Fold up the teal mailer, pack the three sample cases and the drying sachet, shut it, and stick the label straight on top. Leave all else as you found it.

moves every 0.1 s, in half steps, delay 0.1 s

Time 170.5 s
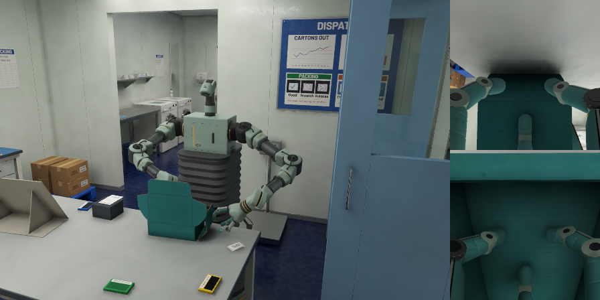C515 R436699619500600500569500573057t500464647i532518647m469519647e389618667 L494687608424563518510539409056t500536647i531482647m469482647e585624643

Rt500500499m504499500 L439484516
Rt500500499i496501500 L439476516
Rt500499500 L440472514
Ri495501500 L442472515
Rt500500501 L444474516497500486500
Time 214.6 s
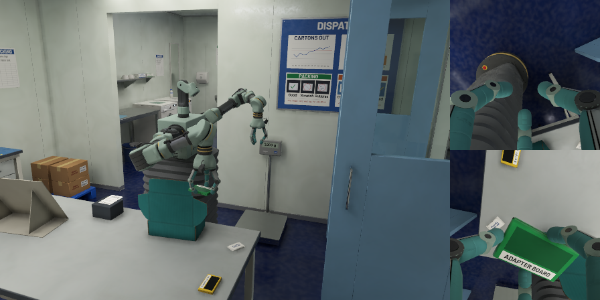C515 R485623565500600500420500560061t500463646i534519646m466520646e422594571 L552620747500600500597500476037t500527647i522487647m477486647e531558814

R579484634500520500500e583474498
R574486636500520500500e591474501
R573488638502520501500e595470505
R573488638503520499500e606476509
R573490638503520499500i482494495e612474516
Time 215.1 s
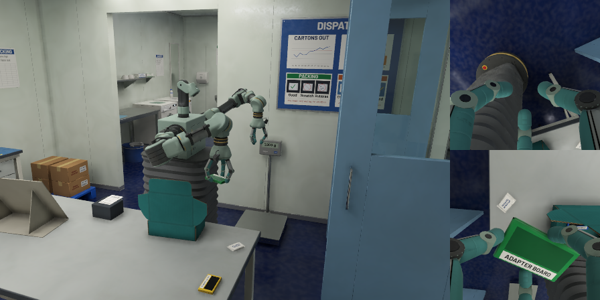C515 R501621593500600500429500570061t500463646i534519646m466520646e438589571 L552620747500600500597500476037t500527647i522487647m477486647e531558814

R571490637501520498500e623484522
R571490637500520500500
R567490631500520500500
R562492623502518501500e623488542
R551494601503514499500
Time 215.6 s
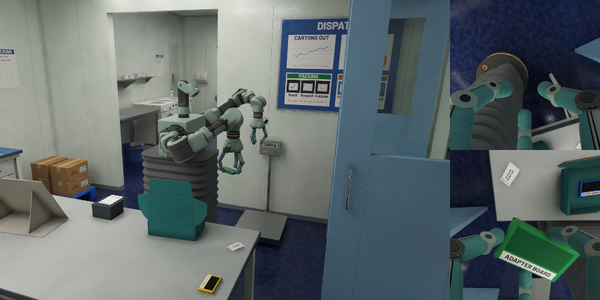C515 R513620615500600499437500578061t500464646i534520646m466521646e461586576 L552620747500600500597500476037t500527647i522487647m477486647e531558814

R538494576501510498500
R522496546501506498500
R510496524
hold
hold
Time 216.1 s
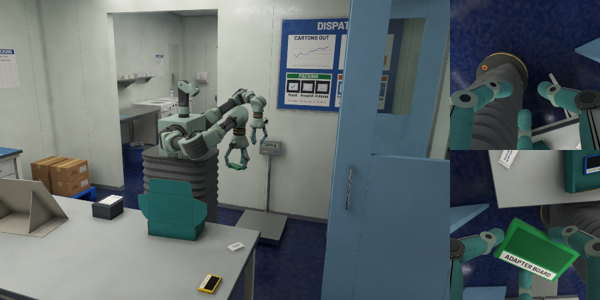C515 R519619625500600500441500581061t500464646i534520646m466521646e470585581 L552620747500600500597500476037t500527647i522487647m477486647e531558814

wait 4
R496498500
hold
hold
Rt500509498i481494495
hold
hold
hold
B500501496
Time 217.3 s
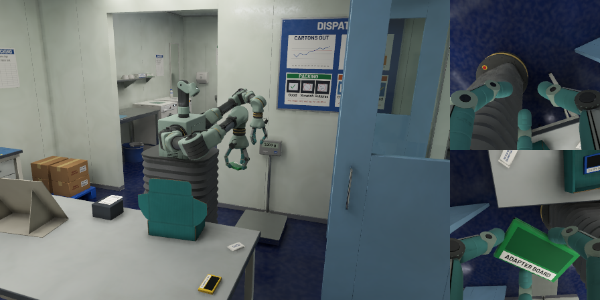C515 R518619625500600500441500581061t500464646i534520646m465521646e470585580 L552620747500600500597500476037t500527647i522487647m477486647e531558814

B501503491
B501504485
R497498501 B501506480
B501507474
B502509468
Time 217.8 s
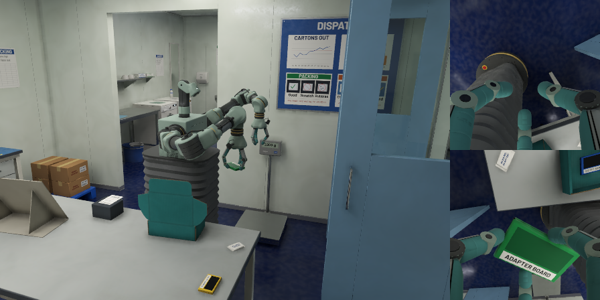C515 R514619623500600500445500584061t500464646i534520646m465521646e464585581 L555620743500600500596500471037t500527647i522487647m477486647e538558811

B502510464
B502512459
B503513454
B504514449
Rt500508498m519493495 B504515445
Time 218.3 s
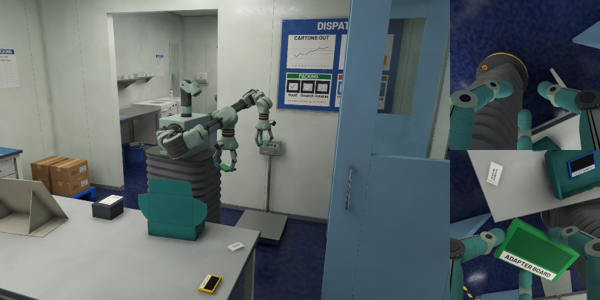C515 R503619618500600500458500591061t500464646i534520646m465521646e447585584 L561620730500600500590500457037t500527647i522487647m477486647e554558800

B503517441
B504518437
B504519433
B505520429
B505521425
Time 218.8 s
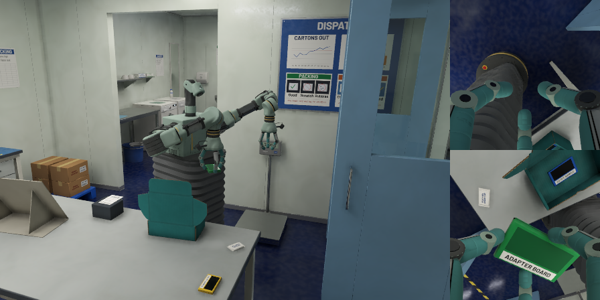C515 R482619613500600500482500598061t500464646i534520646m465521646e422585593 L567620708500600500577500436037t500527647i522487647m477486647e575558780

B506522422
B506522419
B506523416
B506524414
B506525412
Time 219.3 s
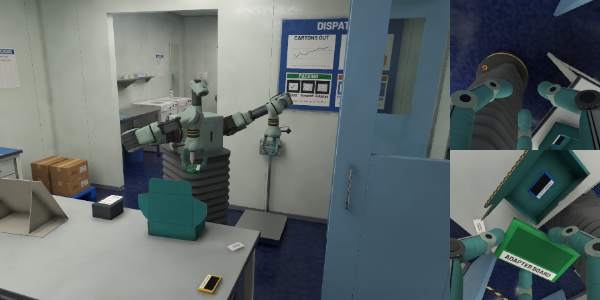C515 R461620614500600500508500600061t500464646i534520646m465521646e395585611 L567620684500600500558500418037t500527647i522487647m477486647e594558748

B507525411
B507525409
B507526407
B507526406
Rt500507498m519494495 B507526406
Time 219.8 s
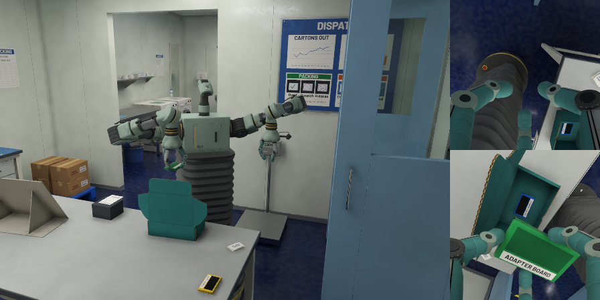C515 R436619622500600500539500592061t500464646i534520646m465521646e373585641 L558620655500600500529500404037t500527647i522487647m477486647e605558708

B507526406
B507526406
B507526406
B506526406
B506526407
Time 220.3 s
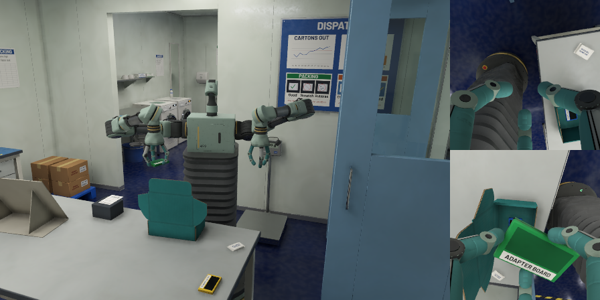C515 R414619639500600500566500575061t500464646i534520646m465521646e360585677 L540620631500600500497500400037t500527647i522487647m477486647e601558665

B507526409
B507525411
B506524412
B506524414
B506524417
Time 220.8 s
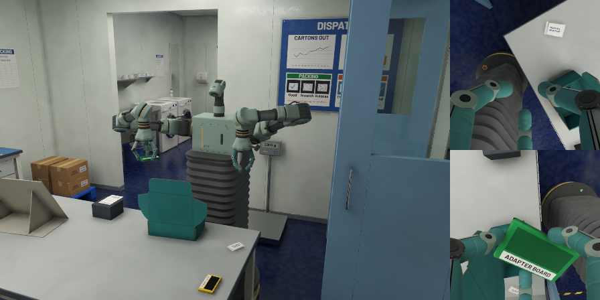C515 R399619660500600500586500551061t500464646i534520646m465521646e359585713 L517620614500600500466500406037t500527647i522487647m477486647e586558628

B506523420
B505521422
B505520425
B505520429
B505519433
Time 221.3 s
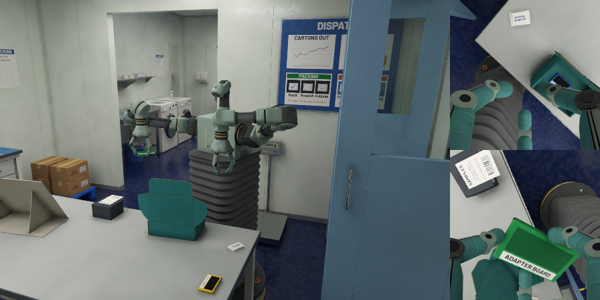C515 R392619684500600500597500524061t500464646i534520646m465521646e368585743 L491620605500600500441500420037t500527647i522487647m477486647e563558601

B504518437
B504516441
B503515446
B503514450
B503513455
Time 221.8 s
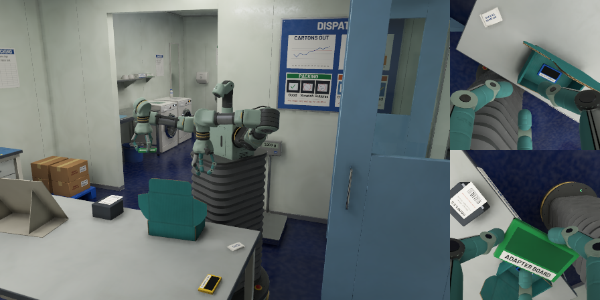C515 R391619698500600500600500506061t500464646i534520646m465521646e379585763 L475620603500600500427500431037t500527647i522487647m477486647e543558585

B503512459
B502510464
Rm520495495 B502509469
B501507475
B501506480
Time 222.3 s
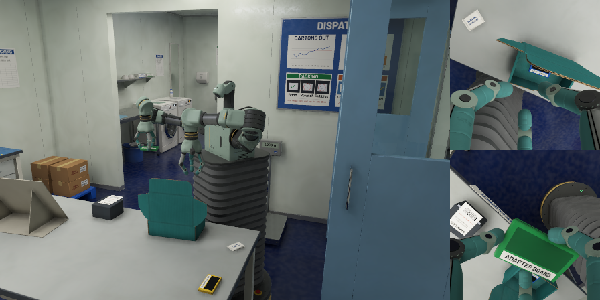C515 R392619709500600500600500493061t500464646i534520646m466521646e388585774 L463620604500600500419500441037t500527647i522487647m477486647e529558577

B501504486
B501503491
hold
hold
hold
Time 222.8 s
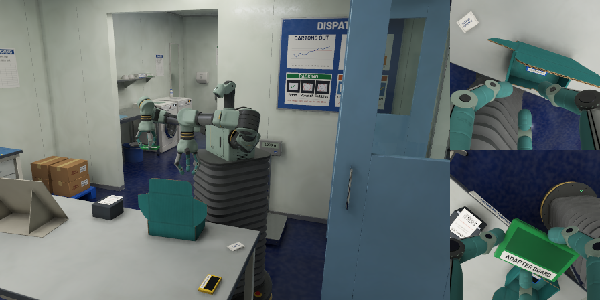C515 R392619711500600500600500491061t500464646i534520646m466521646e390585777 L461620604500600500418500443037t500527647i522487647m477486647e525558576

hold
L518500482500496500500t500507500i507496500m493497500
L538502460500490500500t500516500i514492500m486492500
L563506431500482500500t500523500i521488500m480489500
L583508409500476500500t500520500i518489500m482489500
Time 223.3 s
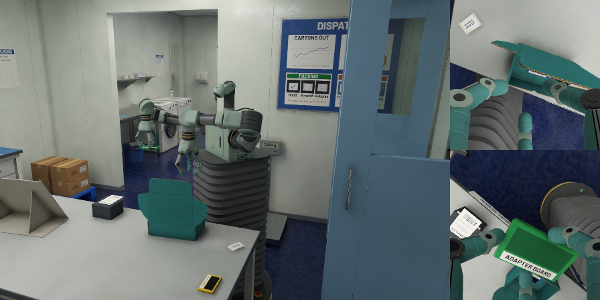C515 R392620711500600500600500491061t500464646i534520646m466521646e390585776 L464620600500600500420500440063t500541647i534481647m466480647e531560575

L597512397500472500500t500512499
L602514389500470500500e612576486
L601518386500470500500e602590488
L596524382498470499500e594592493
L584536379498470499500e575590496
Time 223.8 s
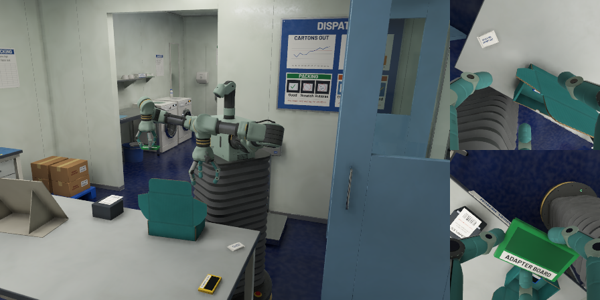C515 R392619711500600500600500491061t500464646i534520646m466521646e390585776 L482623579499600501432500426090t500553646i545474647m455473647e552574572

L574550377498472499500
L557566378499474497500
L541578379499476497500
L524590384499478497500
L508600386498482499500
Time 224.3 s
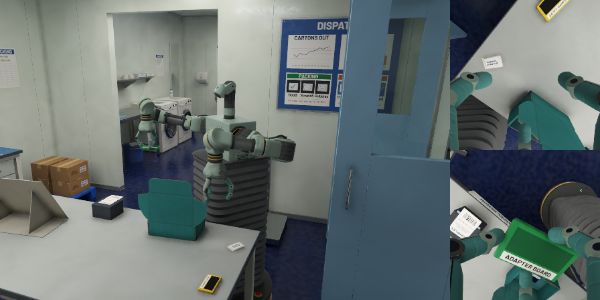C515 R392619711500600500600500491061t500464646i534520646m466521646e390585776 L493636556500600501446501416090t500553646i545474647m454473647e561587572

L497606393498484499500
L489610396497486501500
Rt500506499i481495495m519494496 L484612398496486500500
L483612400497486501500
L481612399497486501500
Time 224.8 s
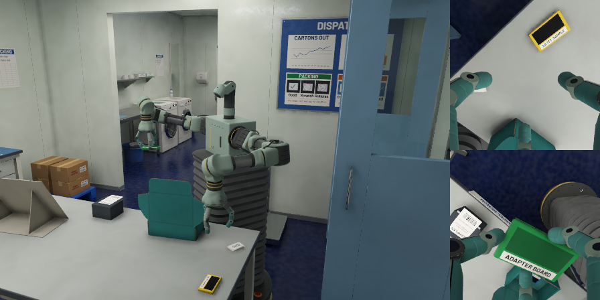C515 R392619710500600500600500491062t500464646i534521646m465521646e390585776 L492657536501600501455501411090t500553646i545473647m454473647e553589569

Ri480494494m520493494 L480610401497486501500
L479608403497486501500
L481600410497488501500
Ri481495494m519495495 L483584426497490503500
L486564445497492503500
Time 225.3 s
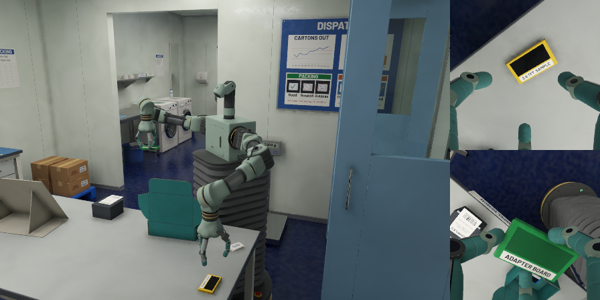C515 R392619710500600500600500491062t500464646i534521646m465521646e390585776 L489677518501600501462502407090t500553646i545473647m454473647e534596567

L490540468
hold
hold
hold
L501496503
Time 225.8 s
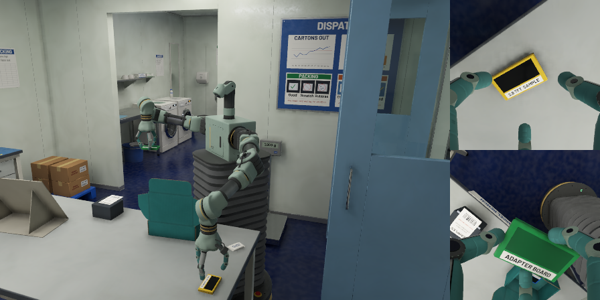C515 R392619711500600500600500491062t500464646i534521646m465521646e390585777 L487682513500600500464500407090t500553646i545473647m454473647e528600567

hold
L501500503
L503522503
L505546504498498499500
L505566504
L505572504
L502570505
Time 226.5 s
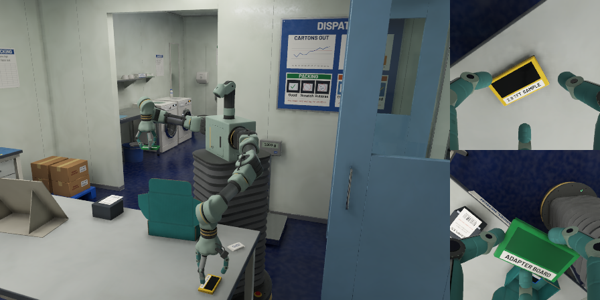C515 R392619711500600500600500491062t500464646i534521646m465521646e390585777 L488689513500600500465500406090t500553646i545473647m454473647e526605567

L502562505
L503544503
L502524505
hold
hold
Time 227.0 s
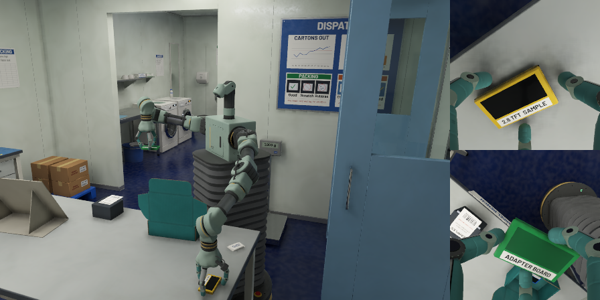C515 R392619710500600500600500491062t500464646i534521646m465521646e390585777 L488699513500600500465500406090t500553646i545473647m454473647e523611568

hold
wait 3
L500494506
L499492508
hold
Ri481494495 L500494506
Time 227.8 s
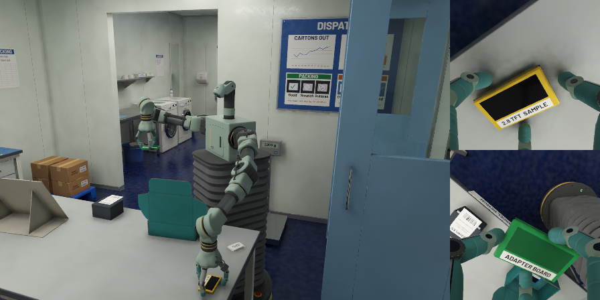C515 R392619710500600500600500491062t500464646i534521646m465521646e390585777 L488699514500600500465500406090t500553646i545473647m454473647e523610568

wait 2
Rm520495495 Lt500495500i496503500m504503499
Lt500488500i490506500m510506499
Lt500488500i490506500m510506500
Ri481495495m519495495 Lt500488500i490506500m510506500
Lt500490500i490506500m510506500
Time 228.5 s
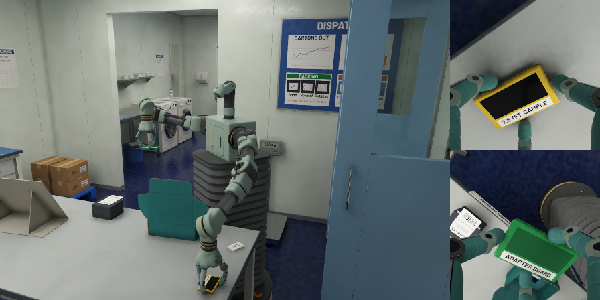C515 R392619710500600500600500491062t500464646i534521646m466521646e390585777 L488699514500600500465500406069t500542646i537479647m463478646e523610568

Lt500496499i494504499m506504499
Lt500493498i487507496m512507497
Lt500489496i482509494m517509494
Lt500488497i483508495m517508495
hold
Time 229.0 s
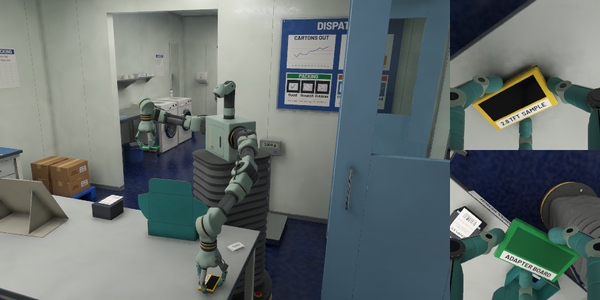C515 R392619710500600500600500491062t500464646i534521646m466521646e390585777 L488699514500600500465500406062t500538646i534481646m466481646e523610568

hold
L501466503
L502436505
L504404512
L505386526500502500500
L511376548500504500500
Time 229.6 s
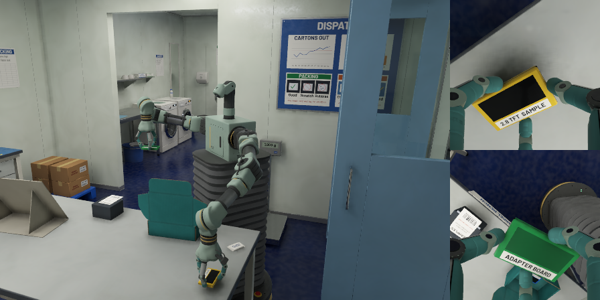C515 R392619710500600500600500491062t500464646i534521646m466521646e390585777 L488689515500600499465499406062t500538646i534481646m466481646e529603567

L514374566500508500500
L518374583501508498500
L518376592501510498500
L521378597501510498500
L521380597502510501500m517506495
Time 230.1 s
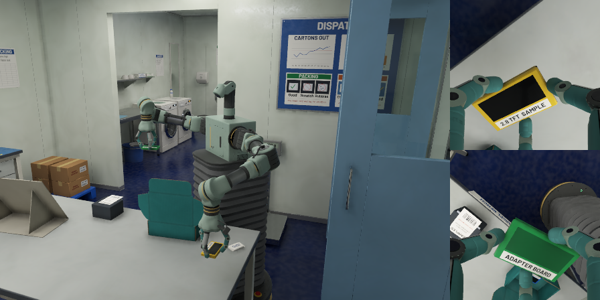C515 R392619711500600500600500491062t500464646i534521646m466521646e390585777 L490666528500600499460499408062t500538646i534481646m466481646e547591568

L521380597502510501500
L520380599502510501500
L519380601501510498500
L516380602501510498500
L508386607501510498500
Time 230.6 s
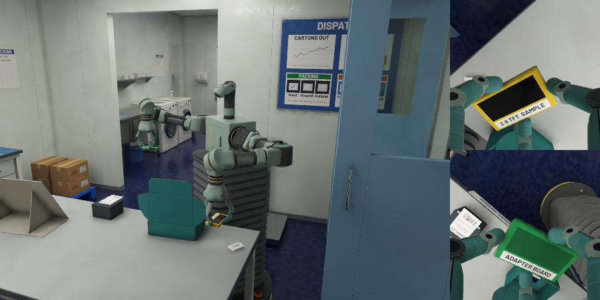C515 R392619710500600500600500491062t500464646i534521646m466521646e390585776 L494644546500600499454499411062t500537646i534481646m466480646e560590572

L497392611503512499500i482507495e500466504
L482404618503512499500
L466414624503514499500
L450430626501512498500
L438446628501514498500
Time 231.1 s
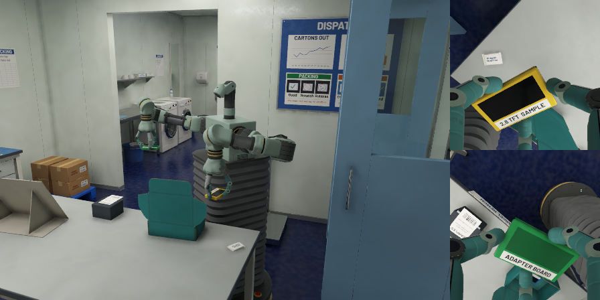C515 R392619710500600500600500491062t500464646i534521646m466521646e390585776 L490627568500600499448499415062t500537646i534480646m466480646e559583572

L426462627501514498500
L418474626503514499500
L411480626502512501500
L410484625502512501500
L409486620502512501500e373448508
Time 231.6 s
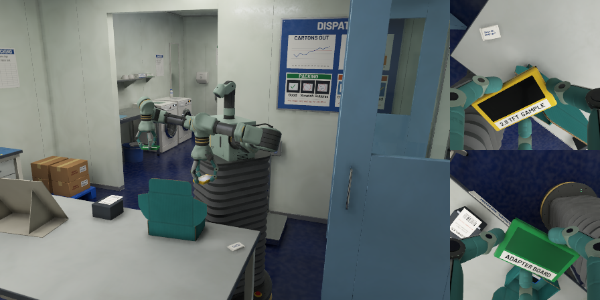C515 R392619711500600500600500491062t500464646i534521646m466521646e390585776 L473621593501600498440499420062t500537646i534480646m466480646e541572571

L414486614502512501500
L427488598502510501500
L444490579502508501500
L466494551
hold
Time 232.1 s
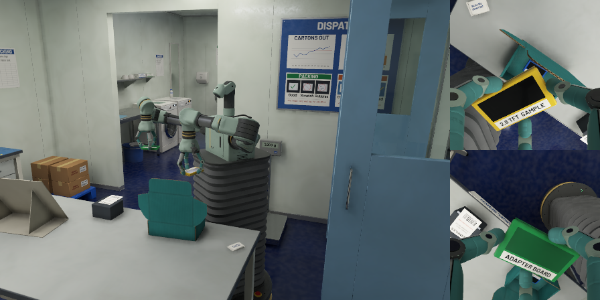C515 R392620711500600500600500491062t500464646i534521646m466521646e390585776 L461620608501600499436500423062t500537646i534480646m466480646e521565573

hold
hold
Lt500491498i482506495m518506495
Rt500505499 L500496500502500501500
hold
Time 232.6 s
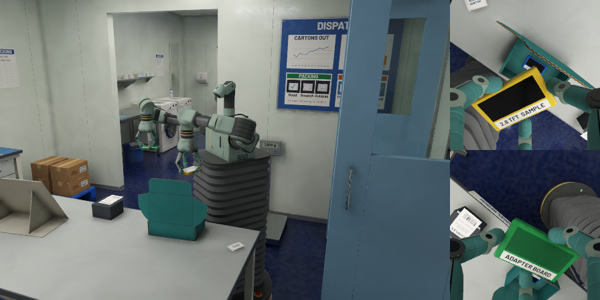C515 R392619711500600500600500491062t500464646i534521646m466521646e390585776 L460620609500600499435500424062t500537646i534480646m466480646e520565573

hold
hold
Ri481496495 L504498502 B499497505
B499492515
B498486529
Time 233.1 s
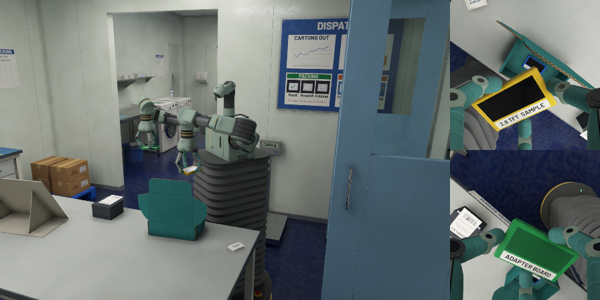C515 R392619709500600500600500493062t500464646i534521646m466521646e389585776 L461620609500600500437500423062t500537646i534480646m466480646e522565575

B497480540
B496474551
B496469560
L500496506 B495465569
B495462575
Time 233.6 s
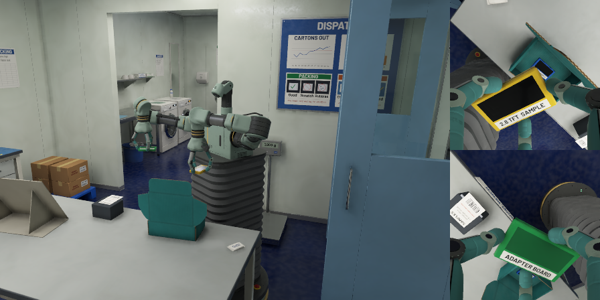C515 R388619700500600500599500511062t500464646i534521646m466521646e374585764 L475619613500600500452500412062t500537646i534480646m466480646e541565590

B495460581
B495458584
B495457586
B495456585
B495458584
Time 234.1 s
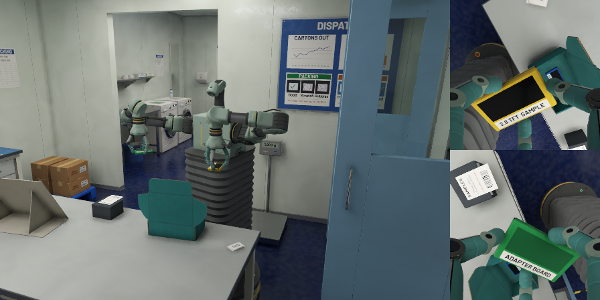C515 R387619683500600500592500539062t500464646i534521646m466521646e355585741 L495619625500600500479500402062t500537646i534480646m466480646e565565622

B495460580
B496463574
B496466566
B496471558
B496476548
